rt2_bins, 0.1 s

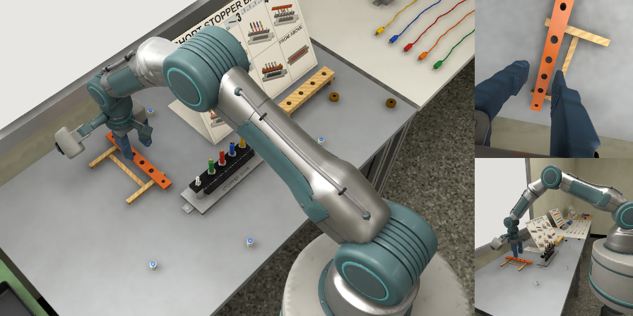R 681 117 63, 0 0 -100, -9 100 0, 40. Camera -98 416 1187, 43 -36 -82, -64 -77 0

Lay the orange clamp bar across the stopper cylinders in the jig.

0 127 128 124 128 128 128 141
